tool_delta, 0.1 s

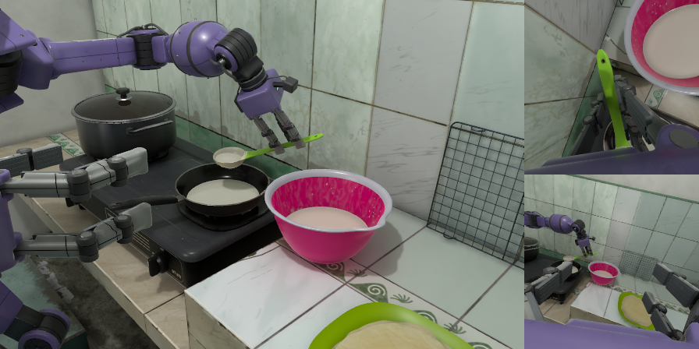R -161 197 409, 60 7 80, 80 -2 -60, 128. L 62 403 994, 47 87 18, -19 29 -94, 21. Camera 1313, 0 45 90, 100 0 0

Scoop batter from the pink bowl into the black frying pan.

R500500500 L495500493516505500479
